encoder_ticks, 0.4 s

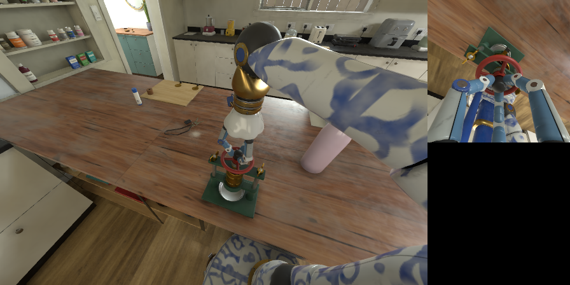R joints 79 13 133 94 -9 96 139, 288 205 240, -1 0 -100, 9 -100 0, 19, tips 0 -17 146, 15 9 145, -16 10 146. Torso joints 421. Base. Head 20 46. Camera 16 179 557, 65 24 -72, 34 -94 0
2948,2199,3557,3112,1944,3139,3624,19,0,-17,146,15,9,145,-16,10,146,421,0,0,2048,2276,2569

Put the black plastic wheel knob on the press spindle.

2968,2193,3566,3115,1954,3137,3744,25,0,-19,146,18,11,146,-18,11,146,421,0,0,2048,2275,2569
